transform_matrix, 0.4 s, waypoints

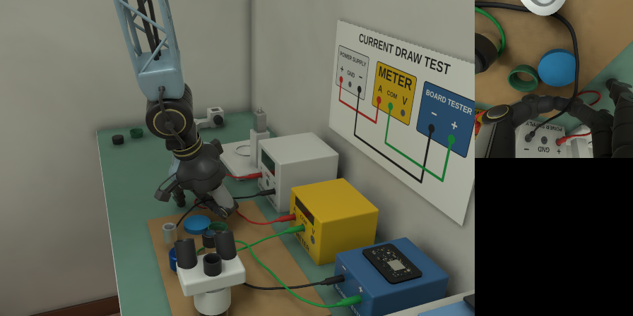R 657 -191 788, 37 1 -93, 6 100 3, 0, tips 0 -10 159, 30 95 176, 0 7 161, -30 95 176. Camera 102 -793 1321, 64 62 -45, 69 -72 -1
matrix: -0.928 0.065 0.367 0.657 0.072 0.997 0.007 -0.191 -0.366 0.033 -0.930 0.788; gripper: 0.000; thumb: 0.000 -0.010 0.159; index: 0.030 0.095 0.176; middle: 0.000 0.007 0.161; ring: -0.030 0.095 0.176

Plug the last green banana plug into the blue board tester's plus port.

matrix: -0.942 -0.004 0.337 0.654 0.001 1.000 0.015 -0.191 -0.337 0.014 -0.941 0.794; thumb: 0.000 0.000 0.153; index: 0.030 0.094 0.176; middle: 0.000 -0.010 0.151
